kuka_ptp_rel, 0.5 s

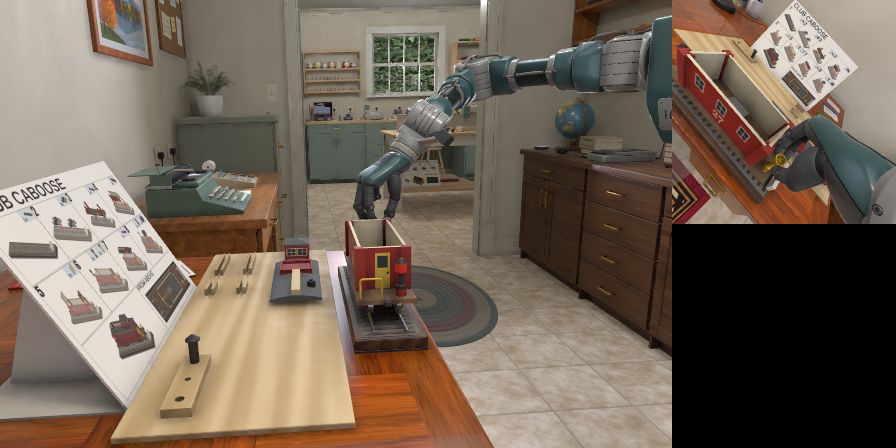R joints 90 66 -108 108 49 -46 58, 570 -265 129, 6 1 -100, 100 7 6, 13, tips 15 31 125, 25 58 126, 6 59 126, -10 43 56, -22 42 51. Torso joints 673. Base. Camera 936 652 358, -28 -93 -23, -95 30 -3

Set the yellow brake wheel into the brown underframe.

GRIP(15.0)
SET_thumb({thumb_x -4.0, thumb_y -16.6, thumb_z 4.2})
SET_index({index_x 2.9, index_y 13.5, index_z 4.2})
SET_middle({middle_x -0.6, middle_y 5.6, middle_z 1.7})
